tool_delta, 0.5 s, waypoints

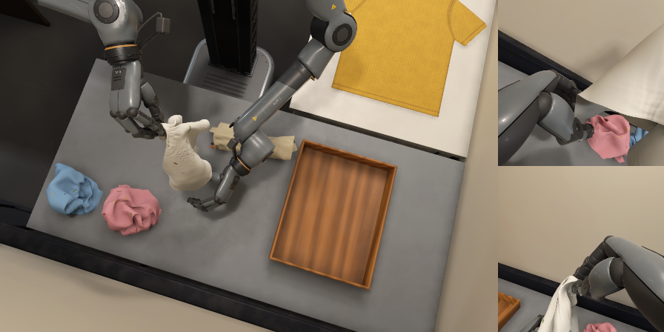R -182 703 222, 39 81 -44, -29 -34 -89, 0, tips 16 36 125, 24 50 125, 6 52 124, -13 48 121. L -156 1021 138, -94 34 -5, -5 0 100, 32, tips 17 -23 124, 26 -72 124, 6 -70 125, -15 -70 121. Base. Camera 1165, 0 98 20, 100 0 0

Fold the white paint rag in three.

R500500500t503518494i499490496m500497498r499501500 L500500500500500500485t500493500i500508500m500510500r501512500 B500500500
